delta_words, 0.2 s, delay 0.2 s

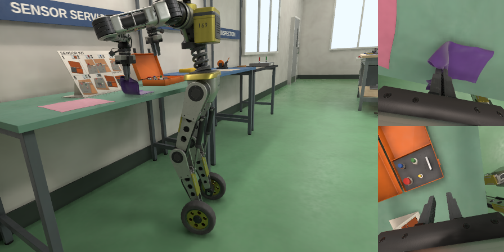R -219 -36 1702, 12 98 19, 84 0 -54, 25. L -349 89 1344, -1 100 -1, 53 1 85, 3. Base. Camera 1011, -1 28 96, 100 5 0

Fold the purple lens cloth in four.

R right 0 L right 38 down 9 away 62 tipnear 2 tipleft 1 close 2 B500500500
